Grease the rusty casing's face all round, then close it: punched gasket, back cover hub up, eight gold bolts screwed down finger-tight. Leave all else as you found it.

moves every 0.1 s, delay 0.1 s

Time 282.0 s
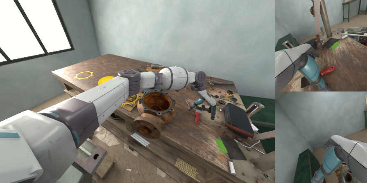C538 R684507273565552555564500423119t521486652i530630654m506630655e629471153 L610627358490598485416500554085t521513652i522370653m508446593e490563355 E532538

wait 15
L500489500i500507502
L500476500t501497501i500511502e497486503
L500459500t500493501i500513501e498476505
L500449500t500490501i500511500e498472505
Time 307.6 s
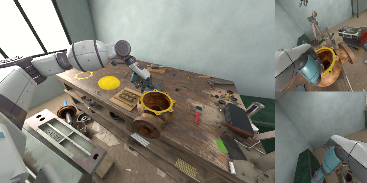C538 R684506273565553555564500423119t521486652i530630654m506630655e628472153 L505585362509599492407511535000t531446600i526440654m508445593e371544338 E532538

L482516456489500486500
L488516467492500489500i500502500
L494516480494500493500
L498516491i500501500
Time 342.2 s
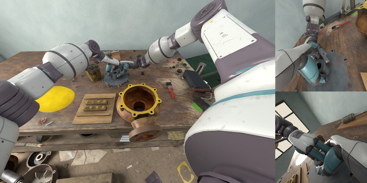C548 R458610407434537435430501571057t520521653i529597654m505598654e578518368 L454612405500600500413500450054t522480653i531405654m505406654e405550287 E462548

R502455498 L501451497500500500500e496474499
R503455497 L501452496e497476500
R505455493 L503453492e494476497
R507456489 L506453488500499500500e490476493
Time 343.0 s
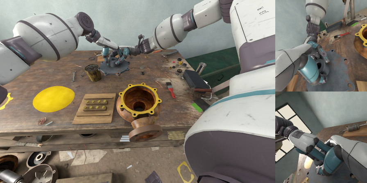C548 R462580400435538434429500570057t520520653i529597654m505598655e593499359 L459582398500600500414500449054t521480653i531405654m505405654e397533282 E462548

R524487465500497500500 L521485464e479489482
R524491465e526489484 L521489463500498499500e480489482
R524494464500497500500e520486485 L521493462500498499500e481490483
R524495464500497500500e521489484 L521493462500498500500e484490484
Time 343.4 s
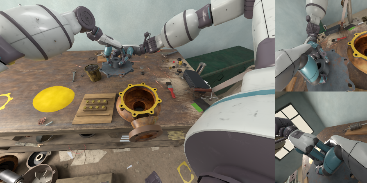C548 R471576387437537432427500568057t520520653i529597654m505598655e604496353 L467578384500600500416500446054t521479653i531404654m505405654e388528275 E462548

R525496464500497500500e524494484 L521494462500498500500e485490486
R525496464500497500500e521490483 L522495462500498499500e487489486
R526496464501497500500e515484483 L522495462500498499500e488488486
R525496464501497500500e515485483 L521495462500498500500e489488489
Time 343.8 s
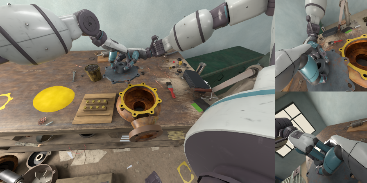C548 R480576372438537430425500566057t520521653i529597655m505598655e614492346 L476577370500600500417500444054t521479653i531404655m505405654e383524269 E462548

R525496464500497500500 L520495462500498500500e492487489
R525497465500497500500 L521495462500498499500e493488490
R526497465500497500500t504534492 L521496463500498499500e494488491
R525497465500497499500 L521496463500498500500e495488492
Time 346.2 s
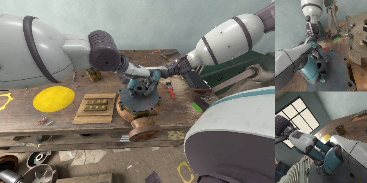C548 R505583333445539426420502560057t518521653i529597655m504598655e630485328 L502584331501600500422501438054t522478653i531403655m505404654e380515264 E462548

R502499499
hold
hold
R501497498500499500500 L501495498
R500497498 L501495498499500499500
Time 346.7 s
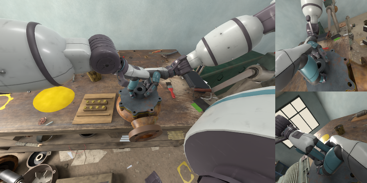C548 R505584333445539426420502560057t518521653i529597655m504598655e630486329 L502585331502600500421502438054t523478653i531403655m505404654e380516264 E462548

R500497498
hold
L501494498501500500500
hold
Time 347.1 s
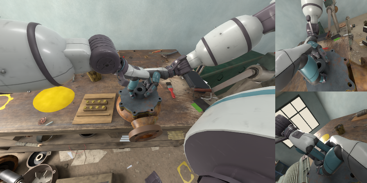C548 R505584333446539426420502560057t518521653i528597655m504598655e630486329 L502585331503600499422502438054t522478653i531403655m505405654e380516264 E462548

hold
R500497498 L500495498
hold
L500495497
R500497498 L500495498
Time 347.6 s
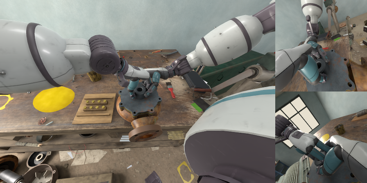C548 R505584333446539426420502560057t518521653i528597655m504598655e630486329 L502586331502600500422502438054t522478653i531403655m505405654e379516264 E462548

hold
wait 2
R500498499 L500496498
R500499499500500500500 L500497498
R501501499 L501498498
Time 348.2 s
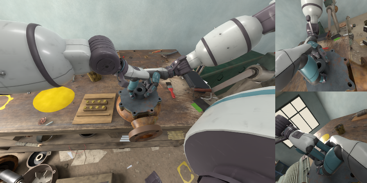C548 R504584333446539426420502560057t518521653i528597655m504598655e630487329 L502586331502600500422502438054t522478653i531403655m505405654e379517264 E462548

R501501499 L501498499
L501499499
hold
hold
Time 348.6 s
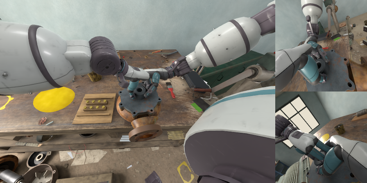C548 R504585333446539426420502560057t520521653i529597655m505598655e630487330 L502586331502600500422502438054t522479653i531404655m505405654e379517264 E462548

R501499499 L500497499
R501498500 L500496500500501500500
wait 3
R500498500
R500498501 L500496501
hold
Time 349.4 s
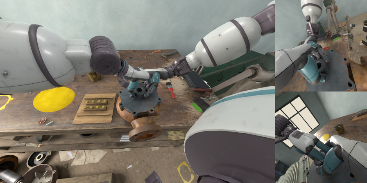C548 R504585333446539426420502560057t519520653i529597655m505598655e630487330 L502586331502600500422501438054t523479653i531403655m505405654e380517265 E462548

hold
hold
R501499500 L501498500
R501501500 L501499499e499498499
L500499499e499499499
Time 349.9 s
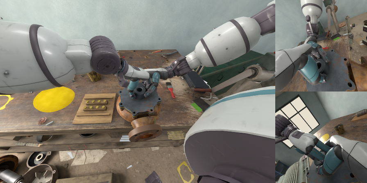C548 R504585333445539426420502560057t520520653i529597655m505598655e630487330 L502586332502600500421501438054t522479653i531404655m505405654e380517265 E462548

Le499500499
hold
hold
hold
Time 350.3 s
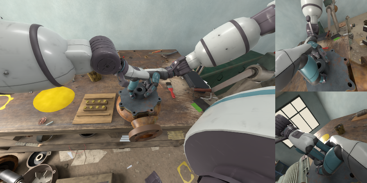C548 R504585333446539426420502560057t520521653i529597655m505598655e630487330 L502586332502600500422501438054t522479653i531404655m505405654e380517265 E462548

R500497500500500500500 L500495500
hold
hold
R501498500
R500497500 L500495499500500500500
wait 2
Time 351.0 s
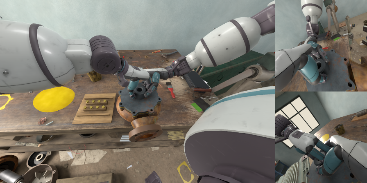C548 R504584333445539426420502560057t519520653i529597655m505598655e630487330 L502586331502600499422501438054t522479653i531404655m505405654e380517265 E462548

hold
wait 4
R500499499t503528494i501482497m501490498 L500499499t501473494i499519496m501509498
Rt501511498i500493499m501496499 Lt500489498i500507499m500504499
Rt500499500i500501500m500501500 Lt500501500i500499500m500499500
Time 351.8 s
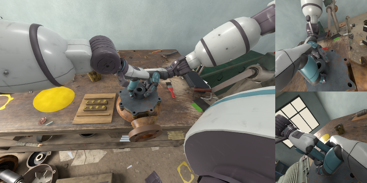C548 R504585333445539426420502560057t519520653i529597655m505598655e630487330 L502586332502600500422501438055t522479653i531403654m505405654e380517265 E462548

hold
Ri500501500m500501500 Li500499500m500499500
R501500499t501500500 Lt500500499m500499500
Rt501498500i500502500m500502500 L500500499t500502500i500498500m500498500
Rt501493500i500506500m500506500 Lt500507500i500494500m501494500
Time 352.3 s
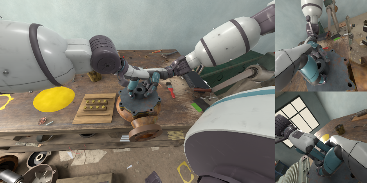C548 R504584333445539426420502560062t519518653i529600655m505601655e630487330 L502586332502600500422501438059t522481653i531401655m504402654e380517265 E462548

Rt501491500i501510500m501510500 Lt499508500i499491500m501491500
Rt501490500i501511500m501511500 Lt499505500i499495500m501494500
Rt501493500i501507500m501506500 Lt499501500i499500500m500499500
Rt501496500i500502500m500501500 Li500503500m500502500
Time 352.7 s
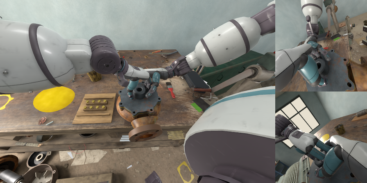C548 R504584333446539426420502560082t520508653i530610655m506611655e630487330 L502586332502600500421501438074t522489653i530394655m505395654e380517265 E462548

Ri500499500m500498500
L500495500
L500488500
L500479500
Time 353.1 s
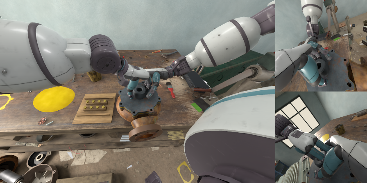C548 R504584333446539426420502560084t521506653i530611655m506610655e630487330 L502584332502600500421501438071t521488653i530396655m505396654e380516265 E462548

L500473500
L500469500e500483495
L500469500e500483495
R503497504 L500469500e500484495
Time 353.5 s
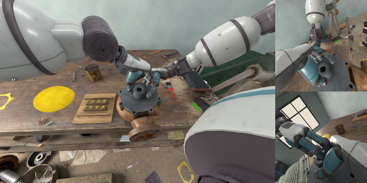C548 R505584333446539426420502560084t521506653i530611655m506610655e630487330 L502572331502600500421501438071t521488653i530396655m505396654e380510263 E462548

R507493510 L500469500e502483496
R511488515 L500473500e501486496
R513484517 L500478500e501489497
R514481518 L500488500
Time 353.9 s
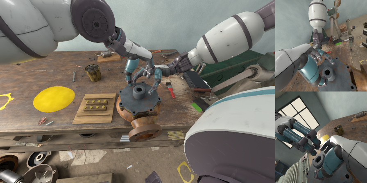C548 R508580338445539426420502560084t521506653i530611655m506610655e629481328 L502561331502600500421502438071t521488653i530396655m505396654e380504261 E462548

R513480519 L500494501
R512484517499500500500
R510487514 L500500500
R506492508
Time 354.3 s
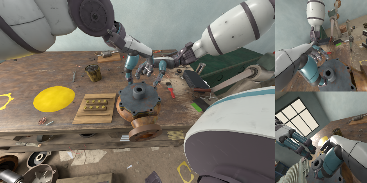C548 R513573345445539426420502560084t521506653i530611655m506610655e627474324 L502560332502600500421501438071t521488653i530396655m505396654e381504261 E462548

R502497503
hold
hold
R499508497
R497516493
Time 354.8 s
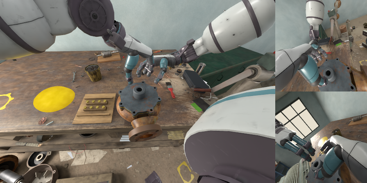C548 R514573346445538426420502560084t521506653i530611655m506610655e627474324 L502560332502600500421501438071t521488653i530396655m505396654e381504261 E462548

R496522490
R496523490
R497521489
R499516488
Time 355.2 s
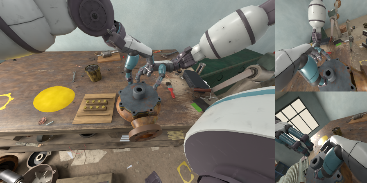C548 R512582342445538425420502560084t521506653i530611655m506610655e629482328 L502560332502600500421501438071t521488653i530396655m505396654e380504261 E462548

R501510488
R502505489
R501501493
R501500497
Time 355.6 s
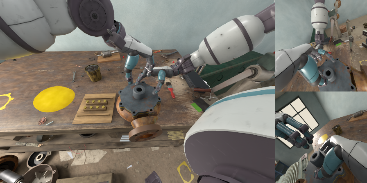C548 R513585338445538426420502560084t521506653i530611655m506610655e630484328 L502560332502600500421501438071t521488653i530396655m505396654e380504261 E462548

hold
hold
hold
hold
R500500498
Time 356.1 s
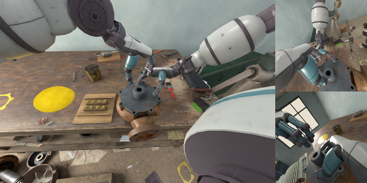C548 R513585337445538426420502560084t521506653i530611655m506610655e630484328 L502560332502600500421501438071t521488653i530396655m505396654e380504261 E462548

R501500497
R501500497
R500500500
Ri500498500
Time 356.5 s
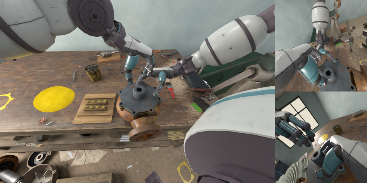C548 R513585337445538426420502560085t521506653i530612655m506610655e630483327 L502560332502600500421501438071t521488653i530396655m505396654e380504261 E462548

hold
hold
Ri500498500
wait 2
R500500499
R501500498
Ri501498500
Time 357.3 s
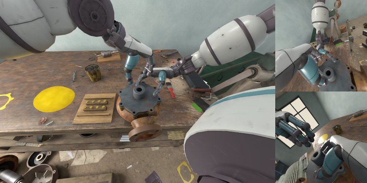C548 R513585337445538426420502560085t521506653i530611654m506610655e630484327 L502560332502600500421501438071t521488653i530396655m505396654e381504261 E462548

hold
hold
R500499498
R501499497i500496501
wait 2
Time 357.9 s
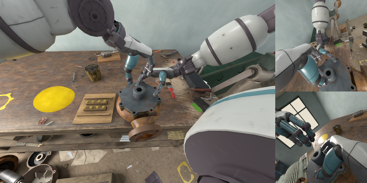C548 R513585336445538426420502560085t521506653i530612654m506610655e631483327 L502560331502600500421501438071t521488653i530396655m505396654e381504261 E462548

R500500498
Ri500494500
Ri500493500
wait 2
R501500497i501493501
R501500496
Ri501492501
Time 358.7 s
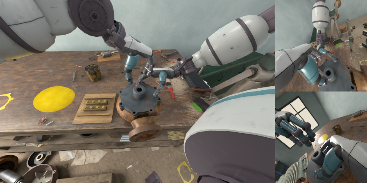C548 R513585336445538426420502561085t521506653i530612655m506610655e631483327 L502560331502600500421501438071t521488653i530396655m505396654e381504261 E462548

hold
Ri500491500
Ri500490500
hold
Ri501490501
Ri501490501
Ri501489501
R501500495
Ri500488500
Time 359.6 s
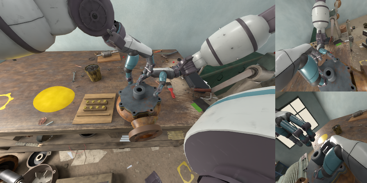C548 R513585336445538426421502561085t521506653i530612655m506610655e631483326 L502560331502600500421501438071t521488653i530396655m505396654e381504261 E462548

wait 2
Ri500488501
hold
Ri500488501
hold
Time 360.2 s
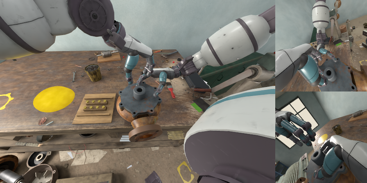C548 R513585336445538426421502561084t521506653i530610655m506610655e631483326 L502560331502600500421501438071t521488653i530396655m505396654e381504261 E462548

R501500497
R500500501i500488500
R498499507
R499498514
R503496521i501494500
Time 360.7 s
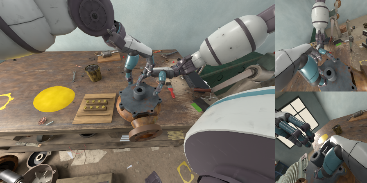C548 R513585339445538426420502560079t521506653i530600655m506610655e630483328 L502560332502600500421501438071t521488653i530396655m505396654e381504262 E462548

R508493534i500504500
R512489546i500509500
R516484551500501500500i500510500
R519480550500503500500
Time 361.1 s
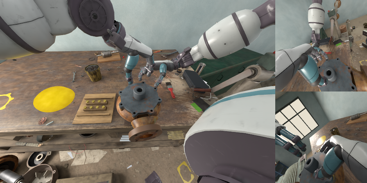C548 R518581355445538426420502560083t521506653i530607655m506610655e627481329 L502560332502600500421501438071t521488653i530396655m505396654e381504261 E462548

R523474545500505500500
R526469540500507500500
R529464535500509500500
R530462532500510500500
